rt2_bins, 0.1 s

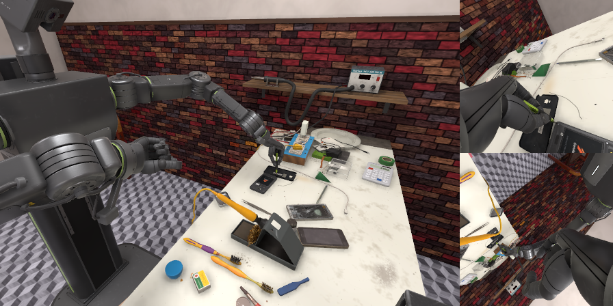R 485 -6 317, 60 76 -24, -79 54 -29, 16, tips 14 20 91, 14 59 92, 5 37 62, -8 34 56, -18 33 50. L 565 478 78, 14 -7 -99, -74 -67 -5, 0, tips 16 -29 104, 14 -45 106, 5 -38 53, -8 -34 48, -17 -32 45. Camera 762 -319 558, -40 78 -48, 89 46 0

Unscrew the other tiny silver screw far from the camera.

0 128 128 128 128 128 128 206 128 128 128 128 128 128 128 128 128 128 128 128 128 128 128 128 127 128 126 128 166 255 128 128 128 128 128 128 128 128 128 128 128 128 128 128 128
